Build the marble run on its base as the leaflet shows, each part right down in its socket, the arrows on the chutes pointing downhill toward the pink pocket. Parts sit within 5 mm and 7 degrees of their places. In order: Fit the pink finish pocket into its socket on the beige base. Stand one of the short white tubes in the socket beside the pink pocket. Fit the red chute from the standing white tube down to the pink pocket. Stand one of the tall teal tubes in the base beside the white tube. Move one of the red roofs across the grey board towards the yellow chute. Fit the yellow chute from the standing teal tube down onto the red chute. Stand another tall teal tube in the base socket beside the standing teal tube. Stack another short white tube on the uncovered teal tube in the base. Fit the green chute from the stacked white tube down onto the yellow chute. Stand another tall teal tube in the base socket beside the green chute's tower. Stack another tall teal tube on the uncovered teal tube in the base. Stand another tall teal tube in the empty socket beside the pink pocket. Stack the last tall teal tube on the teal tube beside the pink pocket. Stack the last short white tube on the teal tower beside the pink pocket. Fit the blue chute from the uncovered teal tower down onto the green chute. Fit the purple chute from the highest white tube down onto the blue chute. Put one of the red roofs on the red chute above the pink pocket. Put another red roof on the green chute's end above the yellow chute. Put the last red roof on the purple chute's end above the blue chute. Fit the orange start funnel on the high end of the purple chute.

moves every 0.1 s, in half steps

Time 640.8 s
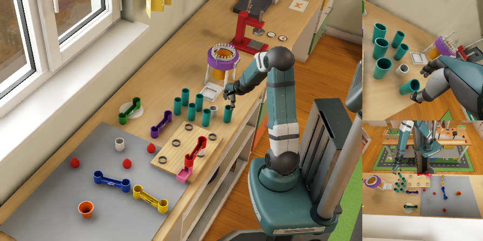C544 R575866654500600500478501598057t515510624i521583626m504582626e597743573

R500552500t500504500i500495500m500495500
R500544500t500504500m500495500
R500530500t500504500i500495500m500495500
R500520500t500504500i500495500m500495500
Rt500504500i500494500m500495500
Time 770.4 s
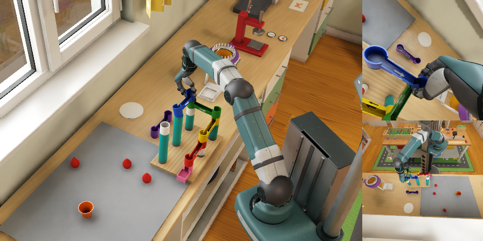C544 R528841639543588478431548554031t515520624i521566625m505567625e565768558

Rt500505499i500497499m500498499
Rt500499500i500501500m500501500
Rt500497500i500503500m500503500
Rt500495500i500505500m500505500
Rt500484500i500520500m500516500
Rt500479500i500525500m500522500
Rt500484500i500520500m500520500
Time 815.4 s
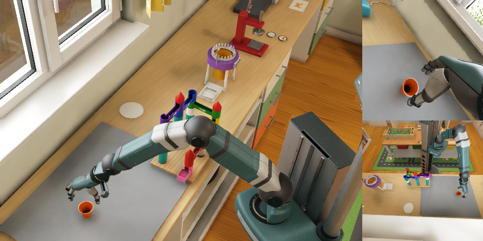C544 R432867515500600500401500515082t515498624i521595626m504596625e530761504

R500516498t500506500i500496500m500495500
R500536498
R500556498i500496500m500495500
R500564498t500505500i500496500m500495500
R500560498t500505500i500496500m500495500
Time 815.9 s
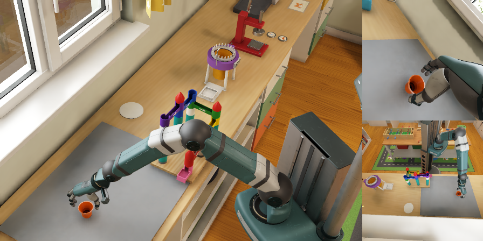C544 R432877515500600500401500515071t515504624i521591626m504590625e526766504

R500550498t500505500i500496500m500495500
R500534500t500505500i500496500m500495500
R500522500t500505500i500496500m500495500
R500510500t500505500i500495500m500495500
Rt500504500i500495500m500495500
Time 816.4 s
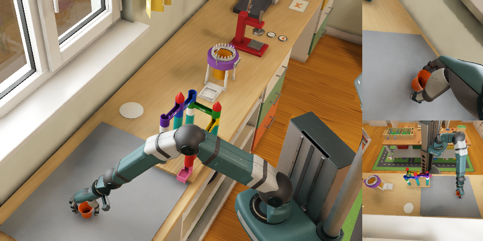C544 R432886515500600500401500515057t515511624i521584625m504582625e523771505

Rt500504500i500495500m500495500
Rt500504500i500495500m500495500
Rt500504500i500495500m500495500
Rt500504500i500495500m500495500
Rt500504500i500495500m500495500
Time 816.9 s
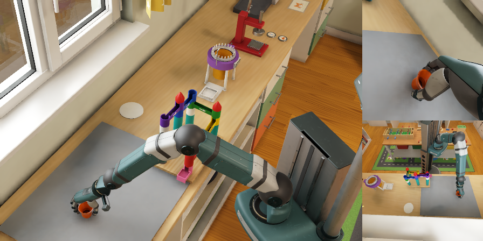C544 R432886515500600500401500515044t515517624i521577626m504575625e523771505

Rt500504500i500495500m500495500
Rt500504500i500495500m500495500
Rt500504500i500495500m500495500
Rt500504500i500494500m500495500
Rt500499500i500494500m500501500
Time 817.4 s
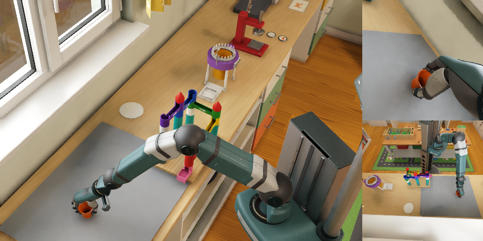C544 R432886515500600500401500515033t516521624i521570626m504569626e523771505

Rt500503499i500498499m500499499
Rt500512497i500494498m500496498
R500498500t501514498
R500486500t500510498i500495499
R504472502t501511498i500494499
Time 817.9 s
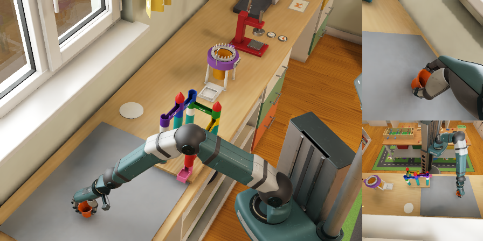C544 R432884515500600500401500515031t515522624i521568625m504569625e523771505

R513452511t501513498i499492498m501495499
R524434524500504500500
R537422535500508500500
R546416546498510500500
R552416551498512498500t501514497m500494498
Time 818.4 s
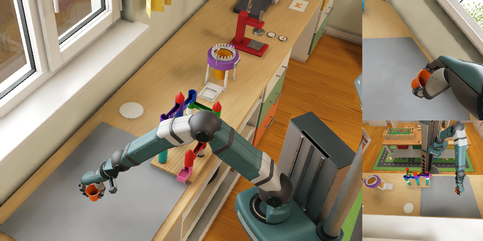C544 R440865523500600500402500521031t516523624i521568625m504569625e534758506

R555418555498514498500t501516497i500490498
R555420557500514500500t501518496i500489497m500493498
R557420559500514500500t501519495i500488497
R559422560498514498500
R561424562498516498500
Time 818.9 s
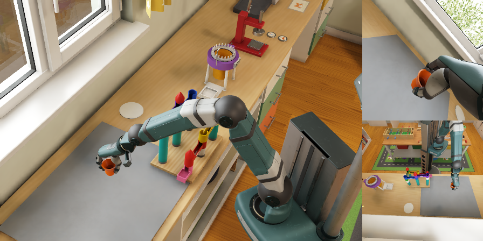C544 R455845537500600499406500534030t516523624i522568625m504569625e551743508

R561426564498516500500
R563428564500518500500
R564430566500518498500
R566434568498518498500
R566436568500520498500
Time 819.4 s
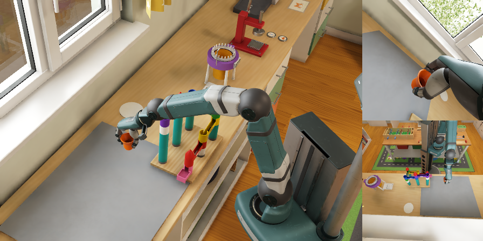C544 R470828552499600498412500547030t516523624i522568625m504569625e568735508

R568438570500520500500
R572442573500522500500
R574448573498522500500
R574454575498524498500
R575462577500524500500
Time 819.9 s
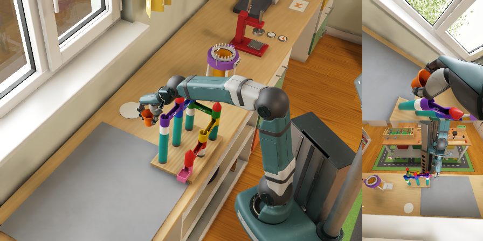C544 R490812572498600497425501566030t516523624i522568625m504569625e580732506

R572476575500522500500
R564490566500520498500
R548500550500514498500t502518496
R533504533500510500500
R520504520500506500500
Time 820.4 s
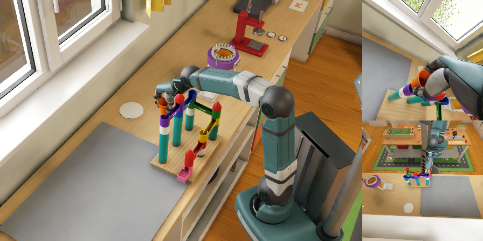C544 R502811584498600496434501576030t516523624i522568625m504569625e584731506

R511502511t502515497i499490498
Rt501512497i499492498m500494498
hold
hold
Rm501495498
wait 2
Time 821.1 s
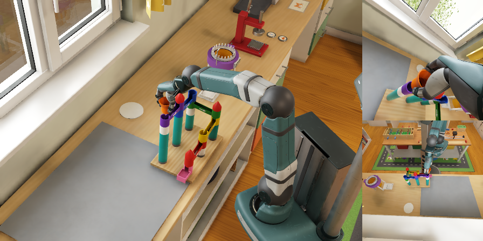C544 R503811585498600497435501576030t516522624i521568625m504568625e584731507

R500514500504498502500
R498526502508494503500
R498530500
R500528500
R500522500502500500500
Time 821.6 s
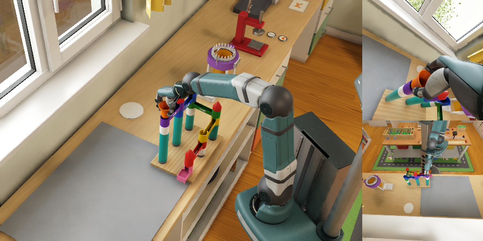C544 R503817585497600500433498574030t516522624i521568625m504568625e583731507

R500518500
R500516500
R500516500
R500510500
hold
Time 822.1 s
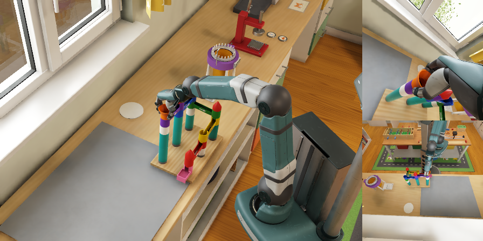C544 R503821586497600501433497574030t516522624i521568625m504568625e582732508

R500500500500500500500
hold
Rt500510498i499495499m500496499
R500498500t500503500i500498500m500499500
R500496500t500499500i500501500m500501500
R500496500t500497500i500503500m500503500
Rt500495500i500505500m500505500
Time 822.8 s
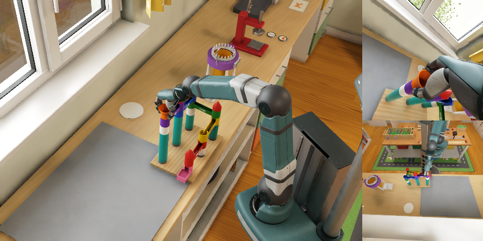C544 R503820586497600501433497574035t516520624i521570625m504571625e582732508

R500498500t500483500i500519500m500519500
Rt500473500i500528500m500524501
R500496500t499478500m500524500
R500492500
R500486500
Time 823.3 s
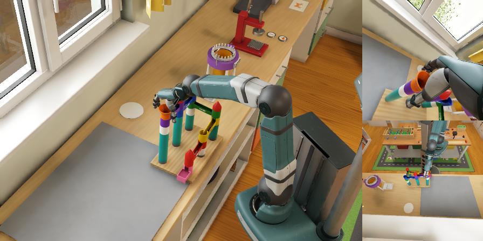C544 R503819586497600501433497574089t515494624i521598625m504598626e582731508

R500476498
R502462498
R504448498t500501500
R523444494496502496500
R541448486493502491500
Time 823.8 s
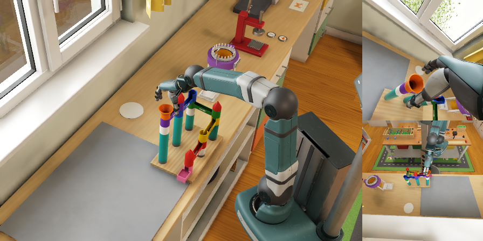C544 R505809585498600500433499574089t515494624i521599625m504599626e586730504

R554464483491504489500
R554482483491504489500
R541496488493502491500
R529502493495502493500
R516504495
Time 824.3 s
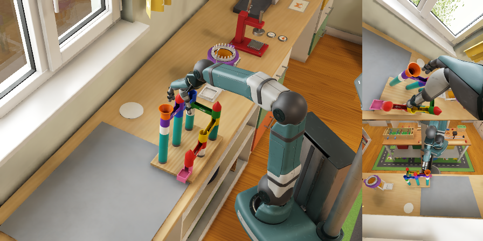C544 R517804581506600493436509576089t515495624i521599625m504599625e591729499

R508504499498500498500
hold
hold
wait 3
R497492492500498500500
R494482481500496500500
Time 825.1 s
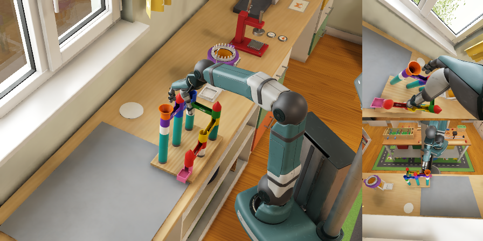C544 R517805580507600493435510576089t515495624i521599625m504599625e591729499

R491466467500494500500
R486454455500490500500
R481442442500486500500
R480436434500486500500
R480440434498486500500
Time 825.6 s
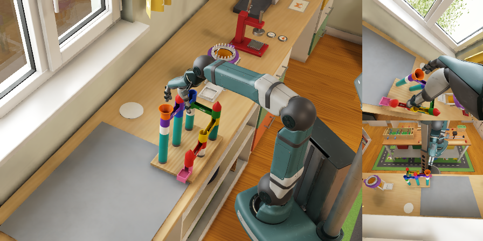C544 R514792568507600494428509569089t515495624i521599625m504599625e597729493

R479454438498486500500
R480474450498488500500
R485486465500490500500
R492494477
R495498488
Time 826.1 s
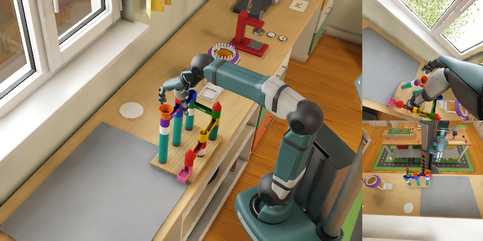C544 R510784557508600494422510562089t515495624i521599625m504599625e601729490

R497500494
hold
hold
hold
hold
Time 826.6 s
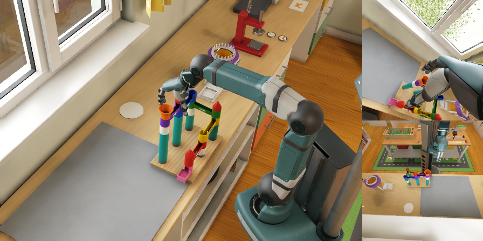C544 R510784556508600494422510562089t515495624i521599625m504599625e601729490

hold
hold
hold
hold
hold
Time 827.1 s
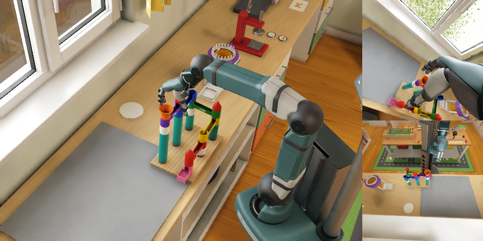C544 R510784556508600494422510562089t515495624i521599625m504599625e601729490

done
